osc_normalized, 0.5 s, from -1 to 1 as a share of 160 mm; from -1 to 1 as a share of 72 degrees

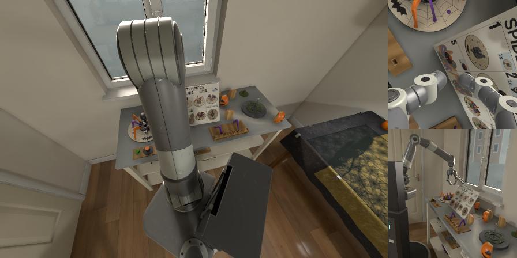R 393 -421 291, 23 -5 -97, 21 -97 10, 15, tips 0 -20 176, 30 125 157, 0 18 178, -30 125 157. Base. Head -63 53. Camera -27 90 829, 27 -54 -80, -89 -45 0

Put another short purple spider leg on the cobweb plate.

[-0.814, -0.334, -0.311, 0.006, 0.097, -0.202, 0.80, 0.000, 0.000, 0.000, 0.000, 0.000, 0.000, 0.000, 0.000, 0.000, 0.000, 0.000, 0.000, 0.000, 0.000, 0.000, 0.000, 0.000]
